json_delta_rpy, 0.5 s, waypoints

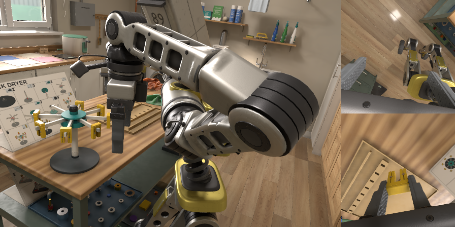R 359 -482 242, 4 -10 -99, 94 33 0, 35. L 199 276 387, 0 0 -100, 0 -100 0, 110. Base. Camera 141 748 631, -8 -93 -37, -99 4 11

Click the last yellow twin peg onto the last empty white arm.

{"right": {"position": {"x": 127.1, "y": 147.0, "z": 44.1}, "rotation": {"roll": 0.0, "pitch": 0.2, "yaw": 21.1}, "grip": 0.01}, "left": {"position": {"x": 0.1, "y": 0.0, "z": 0.0}}}
